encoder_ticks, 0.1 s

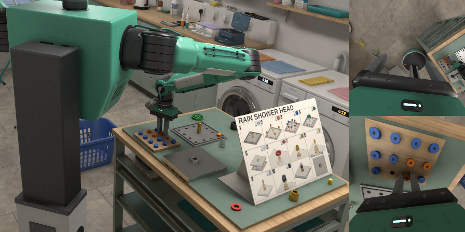R joints 76 39 -112 107 -112 64 -87, 488 -171 40, 0 0 -100, 30 95 0, 18. L joints 104 50 -92 95 -80 97 -134, 610 294 406, 0 0 -100, 0 -100 0, 110. Torso joints 852. Base. Camera -1070 -595 837, 89 22 -41, 27 -96 7
2913,2489,769,3266,778,2780,1061,18,3229,2617,996,3134,1133,3153,523,110,852,0,0,2048

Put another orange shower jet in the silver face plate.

2917,2491,770,3271,781,2784,1061,0,3229,2617,996,3134,1133,3153,523,110,852,0,0,2048
